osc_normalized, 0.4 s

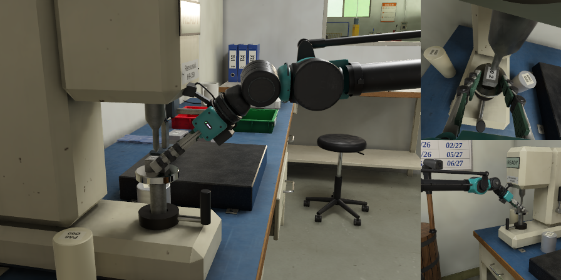R 143 664 1183, 3 76 -64, 100 -4 0, 48. Camera -658 412 1450, 95 18 -26, 19 -98 0

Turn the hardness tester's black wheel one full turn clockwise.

[-0.013, -0.430, -0.033, 0.080, 0.002, 0.000, 0.24]
